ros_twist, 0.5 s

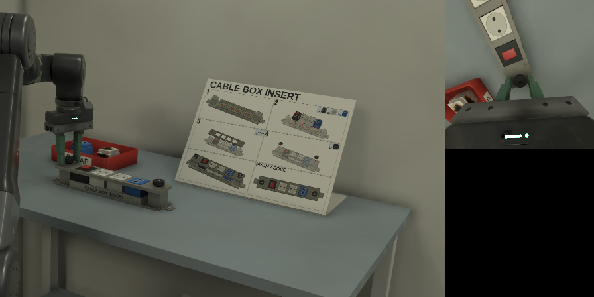R 291 491 917, 0 0 -100, -92 -39 0, 35. Base. Camera 30 -1039 1352, 40 89 -24, 92 -39 8

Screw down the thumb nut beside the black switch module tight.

twist: {linear: {x: 0.001, y: -0.002, z: 0.000}, angular: {x: 0.00, y: 0.00, z: 2.12}}
gripper: {position: 0.035}
cmd_vel: {linear: {x: 0.000, y: 0.000}, angular: {z: 0.000}}
